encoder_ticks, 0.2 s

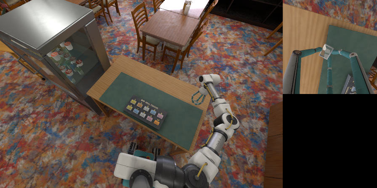R joints 77 38 -84 57 92 -93 -125, 633 -370 83, -24 9 -97, -77 58 25, 31, tips 0 -38 201, 12 6 200, -13 7 200. Torso joints 421. Base. Camera 50 6 1128, 47 11 -88, 23 -97 -1
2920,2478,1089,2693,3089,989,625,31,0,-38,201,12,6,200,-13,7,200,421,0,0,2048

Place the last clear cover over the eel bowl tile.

2921,2486,1090,2715,3091,987,639,16,0,-28,199,5,-1,197,-6,-1,197,421,0,0,2048
